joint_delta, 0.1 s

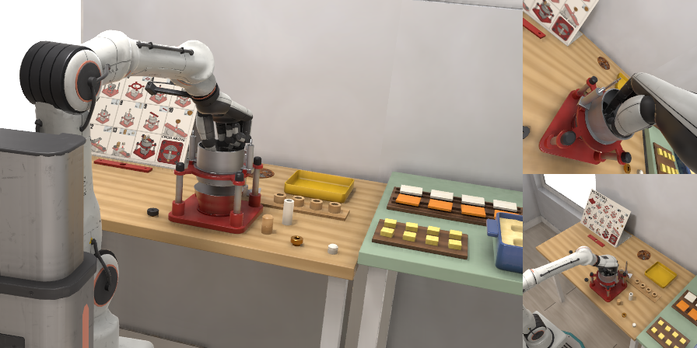R joints 14 -12 110 -24 49 -8, 563 -143 131, 0 -15 -99, 96 -26 4, 0, tips 21 51 177, 23 81 179, 9 64 90, -15 61 79, -31 59 73. Torso joints 285. Base. Camera -944 -441 596, 95 13 -30, 16 -98 8

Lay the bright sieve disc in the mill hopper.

R500497505501492503503t501498500i500502500m500500500r500500500l501500500
